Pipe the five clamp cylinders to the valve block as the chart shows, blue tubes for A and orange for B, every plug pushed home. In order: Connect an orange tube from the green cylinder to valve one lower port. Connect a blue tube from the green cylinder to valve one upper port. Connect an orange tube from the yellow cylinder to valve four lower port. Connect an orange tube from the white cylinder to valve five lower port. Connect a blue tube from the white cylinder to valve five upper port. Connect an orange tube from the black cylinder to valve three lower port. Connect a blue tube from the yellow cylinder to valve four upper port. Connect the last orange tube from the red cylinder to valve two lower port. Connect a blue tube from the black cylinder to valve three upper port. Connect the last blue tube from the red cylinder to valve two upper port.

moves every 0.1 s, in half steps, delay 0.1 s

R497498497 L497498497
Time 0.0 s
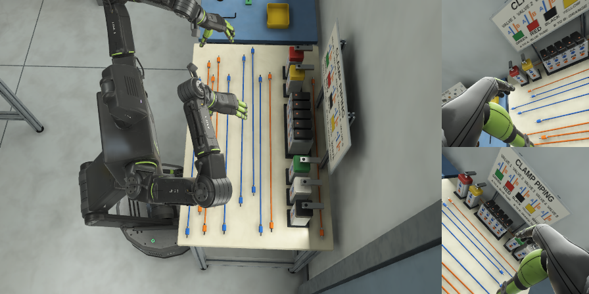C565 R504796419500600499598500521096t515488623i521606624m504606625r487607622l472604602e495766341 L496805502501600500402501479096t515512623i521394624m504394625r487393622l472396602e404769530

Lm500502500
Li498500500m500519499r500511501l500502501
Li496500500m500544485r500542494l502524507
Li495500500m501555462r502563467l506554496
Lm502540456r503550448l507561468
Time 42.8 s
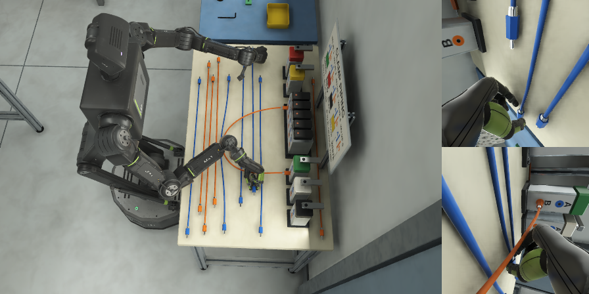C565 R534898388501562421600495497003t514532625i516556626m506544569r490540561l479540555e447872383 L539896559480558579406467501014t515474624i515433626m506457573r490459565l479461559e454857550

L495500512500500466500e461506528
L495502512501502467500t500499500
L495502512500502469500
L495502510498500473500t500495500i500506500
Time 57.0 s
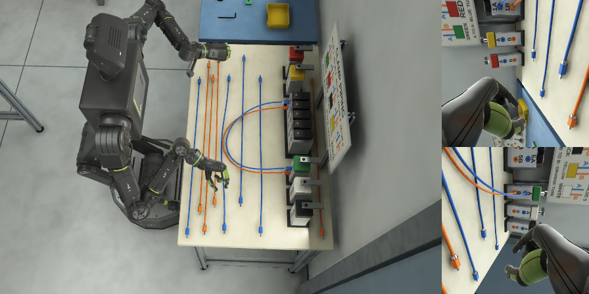C565 R498869378520562425597497523014t515526624i515567625m507543574r490540566l479539560e419873360 L501869542525562574404503529014t515473624i515433626m507456574r490459566l479460559e425841576

R473552487497534500500 L472550538503466500500
R485568492500528500500 L483566520503470500500
R495562497500518500500 L494560508501480502500
R499546498500512500500 L500542500500488500500
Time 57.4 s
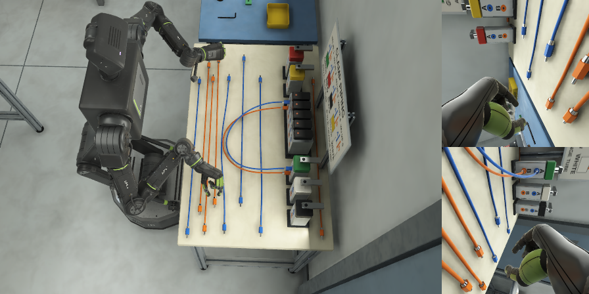C565 R492882375502562421600496499014t515526624i515567625m507543574r490540566l479539560e413877367 L495882550506562578400503505014t515473624i515433626m507456574r490459566l479460559e422847573

R500524500 L500522497500494500500
hold
hold
L499498498
hold
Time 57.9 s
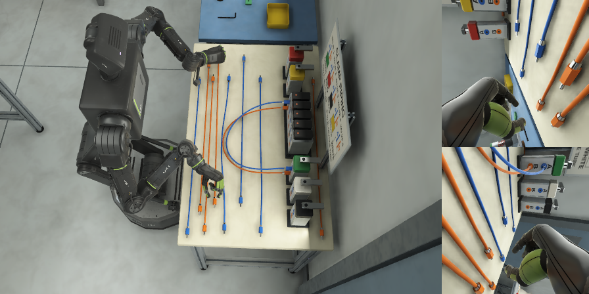C565 R492885375500562421600496496014t515526624i515567625m507543574r490540566l479539560e412878368 L495885550504562579400503502014t515473624i515433626m507456574r490459566l479460559e422850571

hold
R500500497
R500500494 L500498497
hold
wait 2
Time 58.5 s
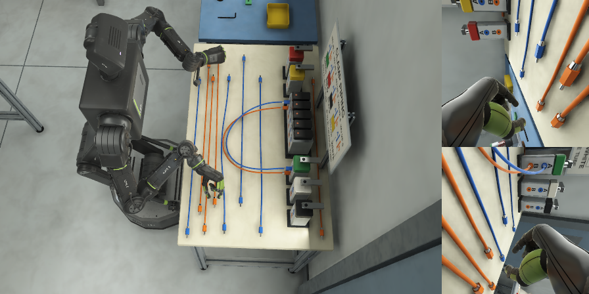C565 R492885375500562421600496496014t515526624i515567625m507543574r490540566l479539560e412878368 L496885549504562579400503502014t515473624i515433626m507456574r490459566l479460559e422850571

R500512500 L501510492t500497500i501505499
R500526500500498500500 L501522483t501487497i502515496m500500498r500500498l500500499
R500540500500496500500 L502536480502502499500t500495499i501506499m500501500r500500499l500501500
R500546500500496500500e487496490 L503544482t501486496i502514496m500501498r500500498l500500499
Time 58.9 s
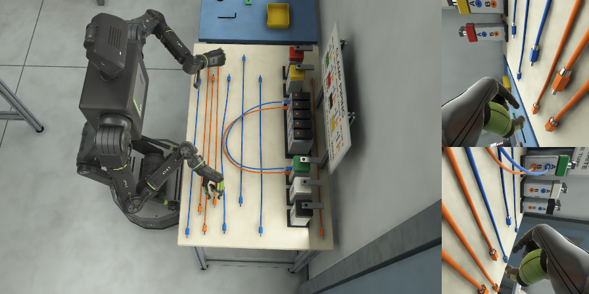C565 R493890375500562421600496498014t515526624i515567625m507543574r490540566l479539560e410878368 L496890547504561579400503503000t516465623i516444623m507456573r490459565l479461559e422853569

R500542500 L501542489t499505502i499493502m500500502r500500501l500500501
R500534500 L499532496
R499522498 L499522498
R499512498 L499512498
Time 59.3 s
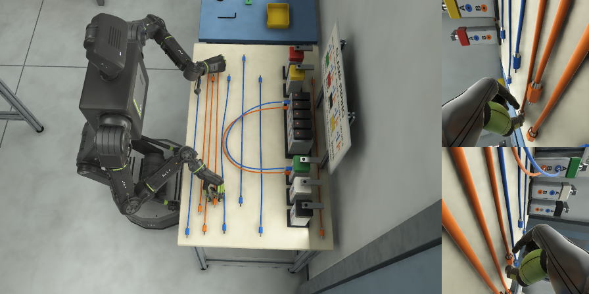C565 R493898375501561421600497499014t515526624i515567625m507543574r490540566l479539560e409877367 L496897546504561579400503503006t515468624i516439625m507456574r490459566l478461559e421856566

R499504498
hold
Rt502500500
Lt501500500
Rt503500500 Lt501493500i500504500
R502498499 L500500500t501494500
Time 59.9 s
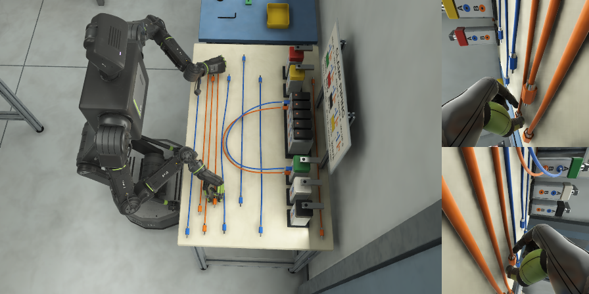C565 R493899375501561421600496499014t513527624i515567625m507543574r490540566l479539560e408877367 L496898545504561579400504503007t514469625i515438625m507456575r490459566l478461560e421857566

R503498500 Lt501494500i501505500
L500500500t501494500i501505500
R502500499t503501501 Lt501494500i501505500
Lt501498499i500502499
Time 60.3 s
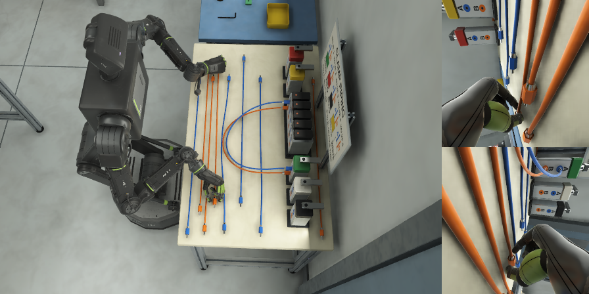C565 R493898375501561421600496499014t514526624i515567625m507543574r490540566l479539560e408878367 L496898546505561579400504503000t514463625i516442626m507456575r490459566l478461560e421857566

L498500501500500503500t501494498i501506498m500500499r500500499l501500499
L500498500500500516500t502487496i502513496m500500497r500500497l501500497
L503494497501500528500t502485495i503516495
Rt504501499 L505492496500500534500t501487496i502513496m500500497r500500497l501500497
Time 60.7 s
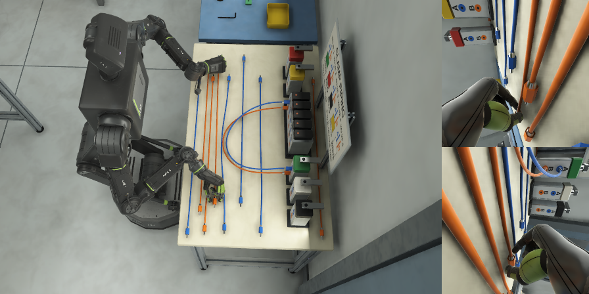C565 R493898375501561421600496499014t514527625i515567625m507543574r490540566l479539560e409878367 L496898546498561579400493503000t515462625i516443626m507456572r490459564l479461557e423857565

L504492499501500536500t501491497i501509497m500500497r500500497l500500498
L504492499501500536500t501492498i501508498m500500497l500500498e541500489
L504492499501498536500m500500497r500500497l500499498
L504494499501498536500m500500497r500499498
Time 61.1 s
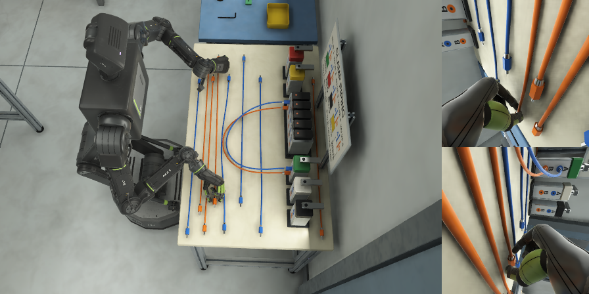C565 R493898375501561421600497499014t514526624i515567625m507543574r490540566l479539560e409878367 L497897545482558580406467502000t514462625i516443626m507456569r490460561l479460555e431858563

L504494499500500534500
L502496499500500521500
Rt504502500
hold
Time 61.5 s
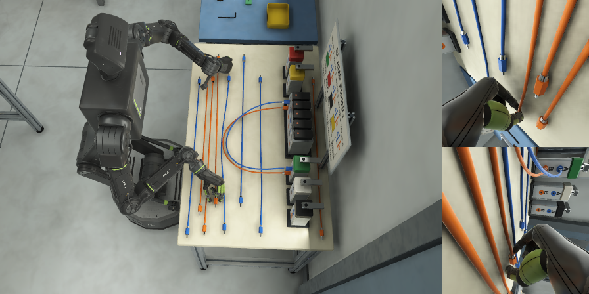C565 R493898375501561421600497499014t514526624i515567625m507543574r490540566l479539560e409878367 L497896545472554580413451502000t514462625i516443626m507456567r490459559l479460554e436858560

hold
R501500502500500497500t502505500i500495500
R504500502t501505500
R503500500500500497500t500505500i500495500
Rt501505500i501494500
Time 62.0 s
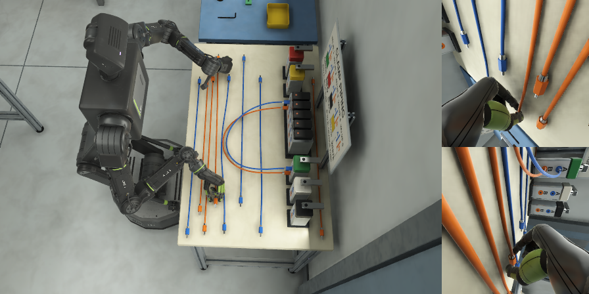C565 R494898375502561421600496499010t514529624i515563626m507543574r490540566l479539560e409878367 L497896545472554580412452502000t514462625i516443626m507456567r490459559l479460554e436858560

Rt501504500i501495500
Rt501505500i501494500 Lt501491497i501509497
Rt501501499i500498499 Lt501495498i501505498m500500501r500500501l500500501
Rt502506498i501493497m499500499r500500499l500500499 L499500498t501504499i500497499m499499503r500500502l501501503
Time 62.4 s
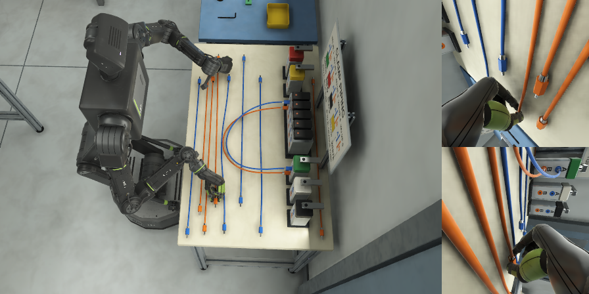C565 R494898375502561421600495499003t514533625i516559626m507544574r490540566l479539560e409878367 L497896545472554580412452502000t514462625i516443626m507456567r490459559l479460554e436858560

R499500498t502509497i502490496m500500497r500500497l501500497 L499502498500500497500t500510499i499491499m499499504r500502504l501502503
Rt502506498i501495498 L499502498499500493500t501511499i499490499m500501506r500502504l501502503
Rm500500497r500500497l501501497 L496500498500500482500t500508500r500501503l500500502
Rt501507499i500495499m500500497r500500497l500500497 L494500500500500469500t500503500m500501503l500500502
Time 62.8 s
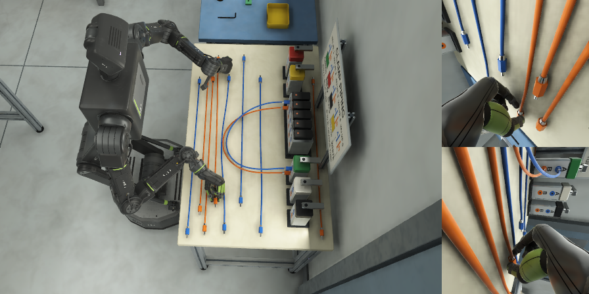C565 R494898375502561421600495499003t514533624i517557625m507544572r490540564l479539557e409878367 L497897545474555580411454502009t515470624i516437625m506455571r490461563l479462557e435858561

Rt501506499i500495499m500500497l500500498 L495500504499502464500i499496501r500499501
Rm500500497r500501497l500501498 L495500510499502464500r500499501l500500501
Rm500500497 L495502515499500464500i499497501
L495502515500500466500
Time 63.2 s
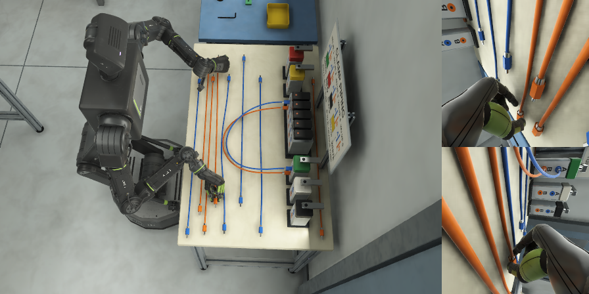C565 R494898375502561421600495499003t514533624i516558626m507544568r490540560l479540555e409878367 L497897546488560579403477503014t515473624i515433625m506456574r490460565l479461559e428857565

L496502511500500469500i500501500
L497502508499500474500t500496500i501506500
L497502505498500483500
L498502504501500492500t500496500i500506500
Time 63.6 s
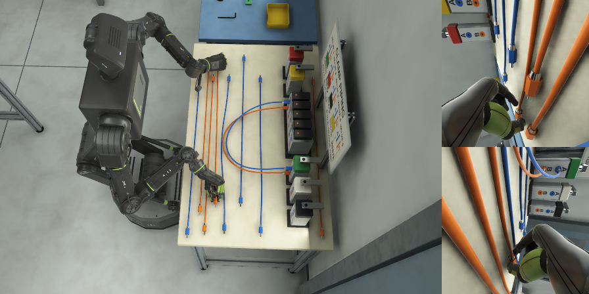C565 R494898375502561421600495499003t514533624i516558626m507544566r490541559l479540554e409878367 L497898549502562579400500503013t515473624i515433626m506456574r490460566l479461559e420854568

Lt500496500i500506500
Li501506500
Lt501496500i501507499
Lt501496500i501508499
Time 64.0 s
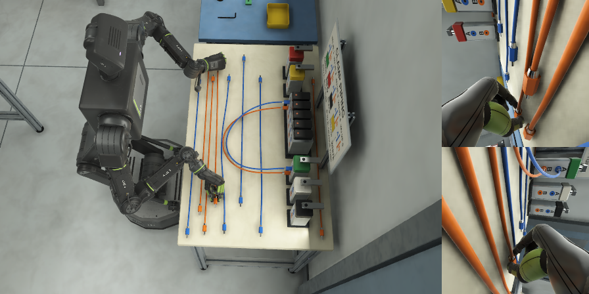C565 R494898375502561421600495499003t514533624i516558626m507544566r490541559l479540554e409878367 L497898550504561579400504503005t514468624i515440626m506456574r490460566l479461559e419854568

Lt501499500i501504499
Lt501494498i501508497m500500498r500500499l500499499
Lt502489496i502513495m500500497r500500497l501500497
Lt502487496i502514495m500500497l501500497
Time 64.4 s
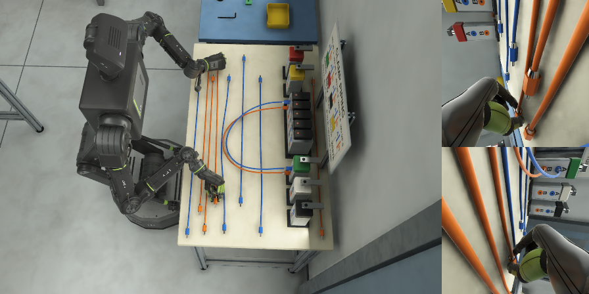C565 R494898375502561421600495499003t514533624i516558626m507544566r490541559l479540554e409878367 L497898550505561579400504503003t514468625i516442626m506456574r490460565l479461559e419854568

R499498498t502507498i501492497 Lt502484495i503516494m500500497r500500497l501500497
R496490498500500503500t502511497i502489496m500501499r500501498l500501499 L500492500t503477491i504523490m500500497r500500497l500500498
R495478497501500504500i502489496m500501498l500501498 L500480500500500503500t503476490i505524488m500500497l500500498
R490456498501502507500t502512496m500501497 L504458502500502506500t503478492i503522491m500500497r500500497l500500498
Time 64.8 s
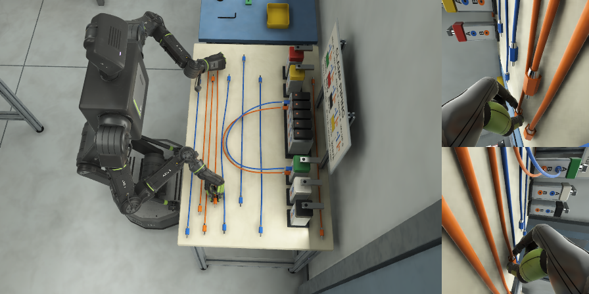C565 R493897375501561421600496499003t514533624i516557625m507545566r490542558l478541553e409878367 L497897550504561579400503503001t514466624i517443626m506456569r490460561l479461555e420854569

R487440498r499501498 L507438502500504506500t502486496i501515495m500500497l500499498e517472520
R498434501498496504500 L514432498500510503500t502488496i501513495m500500497r500499497l500499498e520464523
R514434504500486503500t501514495i502486495l500500499 L525434495501518502500i501513495m500500497l500499498
R532444507500476500500t501512496i502488496m500500499 L538444492503526500500t502488497i502512496m500500497
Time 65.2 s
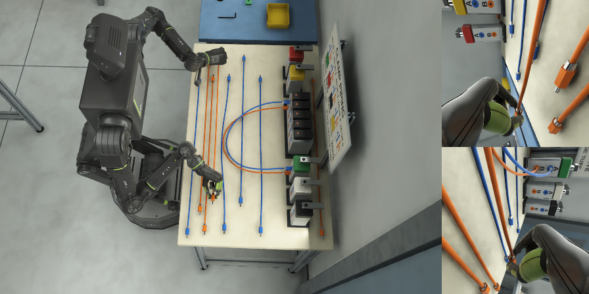C565 R493885376501561421600500501003t515534624i516557625m507545563r490543556l478541552e414877367 L499885550507562578400500509002t514467624i516443626m506456566r491459558l479460553e423847573

R545454509499468498500t501511497i502489496 L546454489500532500500r499499499l500499499
R550458512500464500500t501512497i502487496 L551458488500536500500m500499498
R551462514500464500500 L551460488500536500500t502485495i503515494r499499499l500499499
R551466520499464498500t501515495i502485494 L551464486500536500500t502483494i503518493r500499499
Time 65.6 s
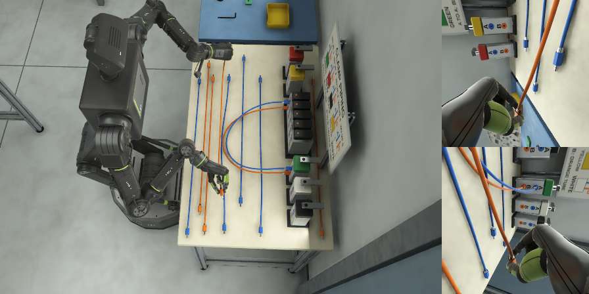C565 R502876378517561423598500521003t515534624i516557625m507545563r490543556l478541551e419875363 L509876548523561576404500529002t515466624i516443626m506456563r490459557l478459551e425840576

R552468527499464498500t502518494i503482493 L551468480499538498500t502481493i503520492r500498499
R553472534500464500500t502520492i504480491 L550472476499538498500t503478491i504522490
R552474540500464500500t502523491i504478490 L549474474499536498500t503476490i505524489
R552478542502462499500t503525490i504476488 L550476473499536498500t503475490i505526488
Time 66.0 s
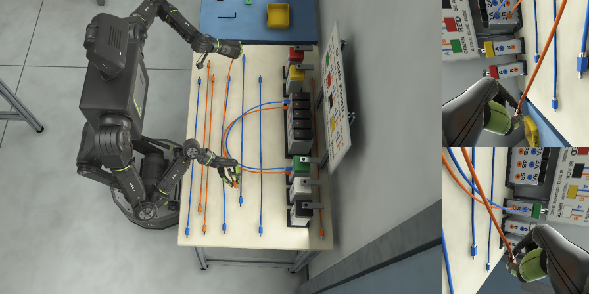C565 R516869385539560430587501549002t514535624i519557626m507545562r490543556l478541551e429870359 L522869543545561565418500557002t515466624i516443626m506455563r490457556l478458551e428833579

R552478545502462499500 L549478471502538499500
R551480551502462499500 L549480468502538499500
R551484556502464499500t506524490 L548482464500538500500
R551486562500464500500 L547486463497538500500
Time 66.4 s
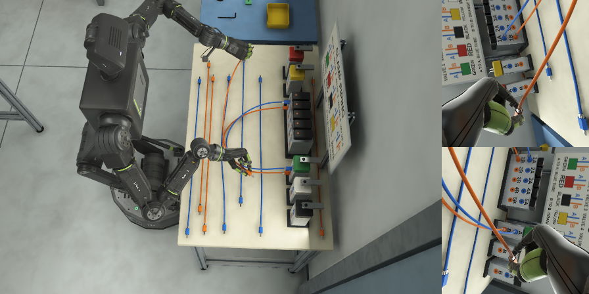C565 R527864395555560442572500569001t512535624i516557625m507545562r490543556l478541551e436867358 L533865537560560553434500575002t515466624i516443626m506455563r490457556l478458551e431831579

R550488568500462500500 L546488461499536498500
R548488572502462499500 L543488458499536498500
R544490573502462499500 L540488455500538500500
R536492579502462499500 L533490456500538500500
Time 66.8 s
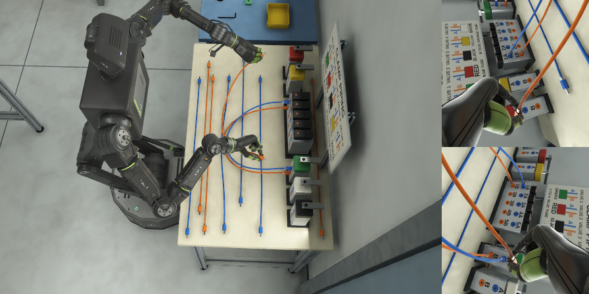C565 R540862412570560461548501588002t513534624i516557625m507545562r490543556l478541551e449862361 L545862527573560532460500592002t515466624i516443626m506455563r490457556l478458551e441830577

R532494586502464499500 L526492454499536498500
R527496590502464499500 L521494451499536498500
R523498591502464499500 L518496450499536498500
R522506581502466499500 L519502455500532497500
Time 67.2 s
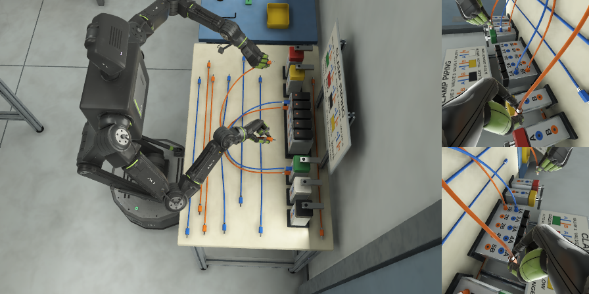C565 R547861429578559479526500597002t513534624i516557625m507545562r490543556l478541551e457858365 L551861517579559514483500598002t515466624i516443626m506455563r490457556l478458551e446829575

R525516566502472499500 L522514461502528499500t503478491i504522490
R528538542500482500500 L526534472500520500500t502486495i502515494
R528558521500490500500 L528552484t502489497i502512496
R526570506 L528564492500504500500
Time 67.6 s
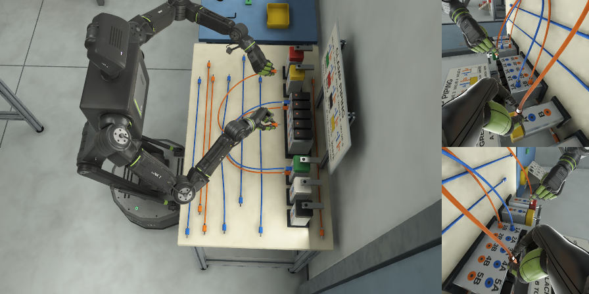C565 R553865444581559495506500600002t513534624i516557625m507545562r490543556l478541551e464855372 L556865509581559498503500600002t515466624i516443626m506455563r490457556l478458551e454832569

R524568500 L527562495
R519552497 L521546497
R511530498t506521492i504480491 L511528498
R504514499t505514496i502487496r500501499 L504512499
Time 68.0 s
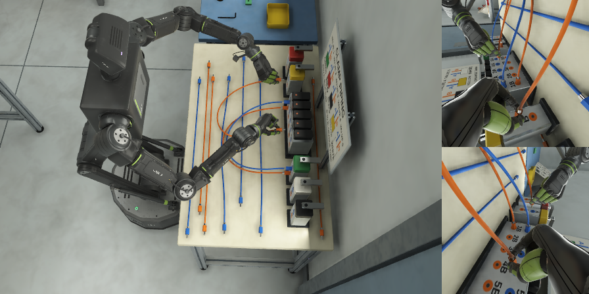C565 R560880445581559496504500600002t513534624i516557625m507545562r490543556l478541551e464857375 L563879508581559496505501600003t515467624i516443626m506455563r490457556l478458551e458841561

Rt505511497i502490497
Rt503511497
Ri502489496
Rt501512497
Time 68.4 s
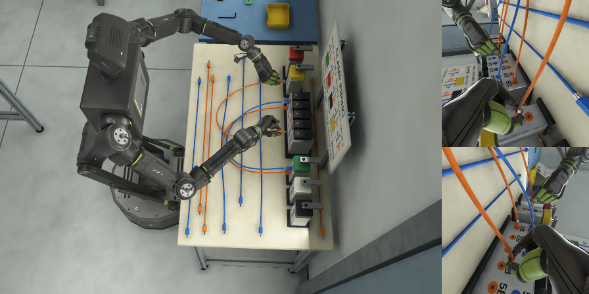C565 R560881445581559497504500600003t516534624i516558626m507545562r490543555l478541551e464857375 L563880508581559496505501600003t515467624i516443626m506455563r490457556l478458551e458841561

hold
R497496497 L496496498
hold
R496496498 L497496497
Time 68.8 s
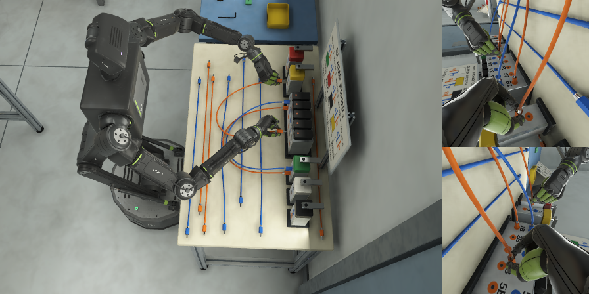C565 R560881445581559497504500600003t516534625i516557626m507545562r490543555l478541551e464857375 L563880508581559496504501600003t515467624i516443626m506455563r490457556l478458551e458841561

L497496497e504492502
Le504492502
hold
Rt500512496
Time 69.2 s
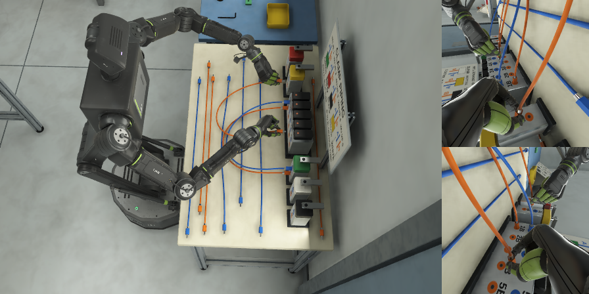C565 R560881445581559497504500600003t516534625i516557626m507545562r490543555l478541551e464857375 L563880508581559496504500600003t515467624i516443626m506455563r490457556l478458551e458840562

hold
hold
hold
hold
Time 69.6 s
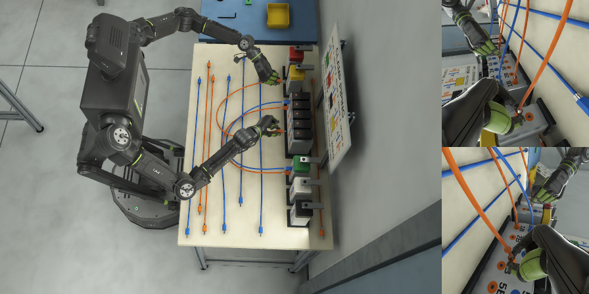C565 R560881445581559497504500600003t515534624i516558626m507545562r490543555l478541551e464857375 L563880508581559496505501600003t515467624i516443626m506455563r490457556l478458551e458840562

Lt501487496
hold
R499500498 L499500498
R503506497500500503500 L502506499501500504500
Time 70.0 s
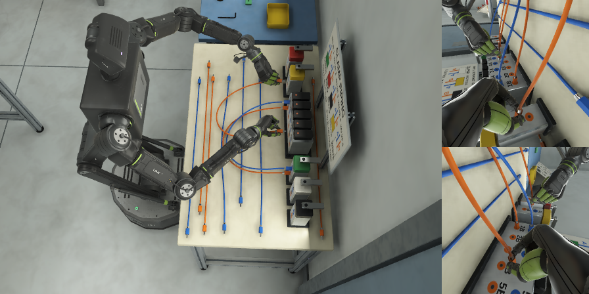C565 R560881445581559497504500600003t515534624i516558626m507545562r490543555l478541551e464857375 L563880508581559496505501600003t515467624i516443626m506455563r490457556l478458551e458840562

R506512498501500507500 L505512496501500507500
R510520497501502510500 L509520495501502510500
R510526494501502510500 L510524494500504513500
R507520496501500510500 L507518496501502510500
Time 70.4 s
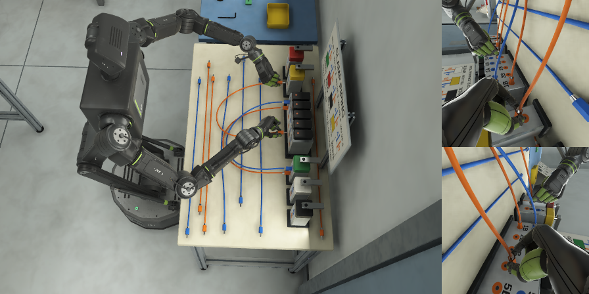C565 R562885445577564496505500600003t515534624i516558626m507545562r490543555l478541551e466855377 L565884507577564495506500600003t514467624i516443626m506455563r490457556l478458551e462841557

R504510499 L503510497501500507500
R500502497500500503500 L499504498
R497500497 L499498498
hold
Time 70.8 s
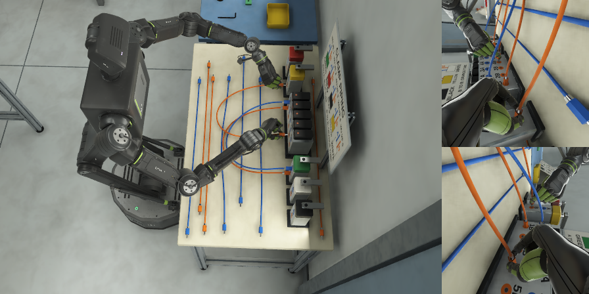C565 R563888444575567496505500600003t515534624i516558626m507545562r490543555l478541551e467854378 L566887507574567495506501600003t514467624i516443626m506455563r490457556l478458551e463841556

hold
hold
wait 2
R497498500502502499500 L500498497
R500498500 L503498497
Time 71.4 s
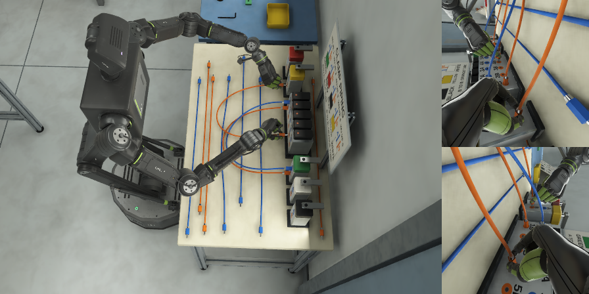C565 R563888444574567496505500600003t515534624i516558626m507545562r490543555l478541551e467854378 L566887507574567495506501600003t514467624i516443626m506455563r490457556l478458551e463841556

R504498499 L506496498500500497500
R510496497 L509496498
L506498498
Lt501486495i502513495
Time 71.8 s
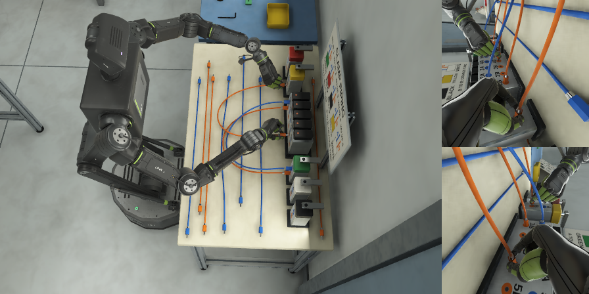C565 R565888444575566496506500600003t515534624i516558626m507545562r490543555l478541551e468854379 L568887507574567495506501600003t515467624i516443626m506455563r490457556l478458551e464842554

Lt501484494i503515494
Lt501481493i503518493
R502498499t502513495i502487495 L502496499t502476491i504523490
R506498498t502515495i502485495 L506496498t503469486i506530485
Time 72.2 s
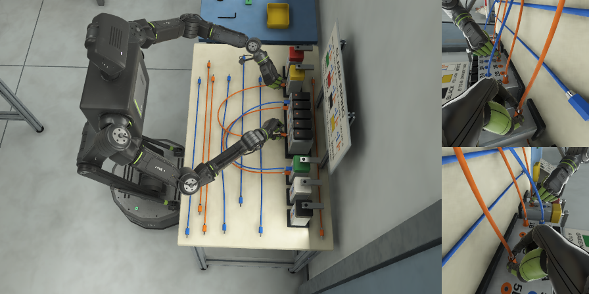C565 R565888444575566496506500600003t515534624i516558626m507545562r490543555l478541551e468854379 L568887507574567495506500600002t515466624i516443626m506455563r490457556l478458551e465842554

R510498497t502517494i503484494 L511496498t503468485i506532483
R515498493t502520493i503481492 L516496497
R519498492t502524491i504477490 L519496497
R518500493t503526489i504475488 L517496498
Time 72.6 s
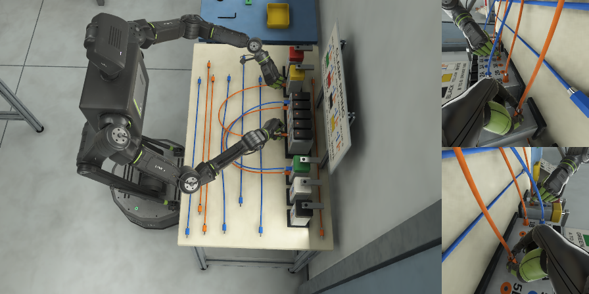C565 R566888444575566496505500600002t515534624i517557626m507545562r490543555l478541551e469853380 L569887507574567495506500600001t515465624i517443626m506455563r490457556l478458551e466842552

R519498489499502498500t503530487i506472486 L517496498
R524498488t503532485i506470484 L523496499
R525498486i506469483 L526496499
hold
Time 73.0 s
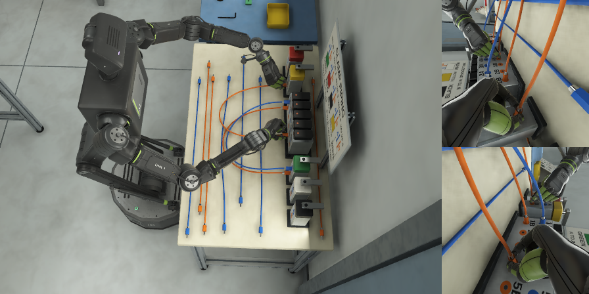C565 R568888444574567496505500600001t515535624i516557625m507545562r490543555l478541551e470851382 L571887507574567495507501600001t516465624i517443626m506455563r490457556l478458551e468842550

Lt503469486i506533482
R516500489
hold
hold
R509500492 L510496499
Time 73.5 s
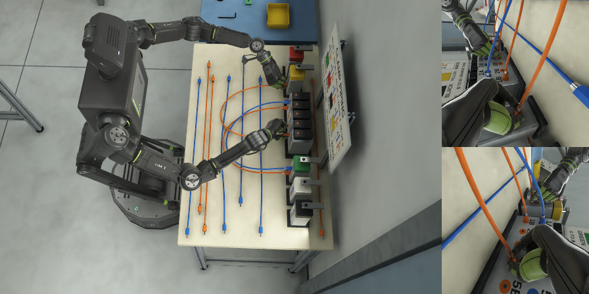C565 R568888444574567496505500600001t516535624i517557625m507545562r490543555l478541551e471851382 L571887507574567495507500600001t516465624i516443626m506455563r490457556l478458551e468842549

R503500495 L503496497
R497498497 L499496498
R493498498 L495496497
R492498499 L495496497
